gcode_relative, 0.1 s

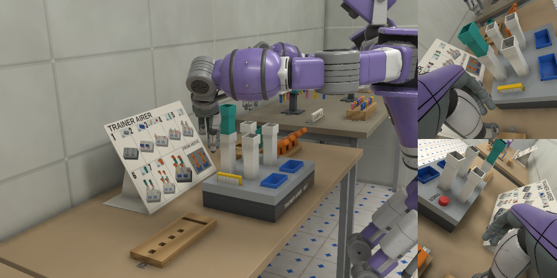R 503 -232 231, 1 0 -100, 34 94 1, 54, tips 15 13 124, 24 81 125, 7 81 126, -10 40 66. L 531 366 243, 0 0 -100, -19 98 0, 20, tips 15 -29 124, 23 -64 126, 6 -64 125, -10 -40 66. Base. Camera 299 1413 563, 22 -94 -27, -98 -22 -4

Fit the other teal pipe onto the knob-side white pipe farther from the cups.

T1 G91 G1 X-1.2 Y-20.0 Z-11.7 A0.0 B0.0 C0.0 S54.0
T2 G91 G1 X0.0 Y0.0 Z0.0 A0.0 B0.0 C0.0 S20.5
